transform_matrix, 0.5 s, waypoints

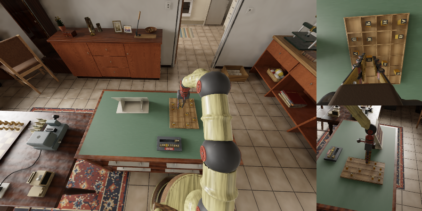R 708 166 85, 0 1 -100, 18 -98 -1, 19. Base. Camera 54 211 943, 58 14 -81, 23 -97 0
matrix: 0.984 0.180 0.002 0.708 0.180 -0.984 0.006 0.166 0.003 -0.005 -1.000 0.085; gripper: 0.019
base: 0.000 0.000 0.000

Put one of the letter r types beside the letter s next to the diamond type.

matrix: 0.871 -0.490 0.030 0.569 -0.491 -0.870 0.049 0.166 0.002 -0.057 -0.998 0.090; gripper: 0.014
